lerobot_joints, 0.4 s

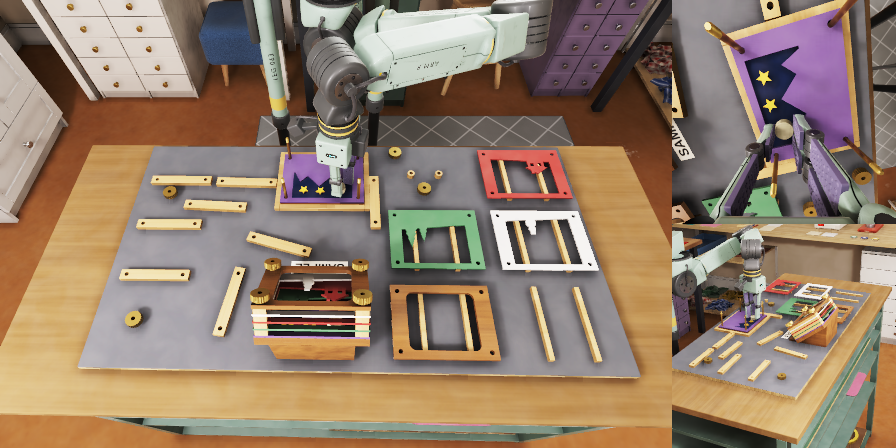R joints -59 105 68 132 64 96 41, 541 -63 909, -1 0 -100, -88 48 1, 22. Torso joints 577. Base. Camera 997 -160 1508, -52 10 -85, 22 98 -2
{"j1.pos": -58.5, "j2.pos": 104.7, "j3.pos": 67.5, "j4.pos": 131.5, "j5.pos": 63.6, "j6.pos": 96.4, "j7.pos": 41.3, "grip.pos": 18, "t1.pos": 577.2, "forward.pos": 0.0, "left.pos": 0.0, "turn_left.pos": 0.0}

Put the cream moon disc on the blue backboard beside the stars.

{"j1.pos": -58.5, "j2.pos": 104.7, "j3.pos": 67.5, "j4.pos": 131.6, "j5.pos": 63.6, "j6.pos": 96.4, "j7.pos": 41.3, "grip.pos": 27, "t1.pos": 577.0, "forward.pos": -0.1, "left.pos": 0.1, "turn_left.pos": 0.0}
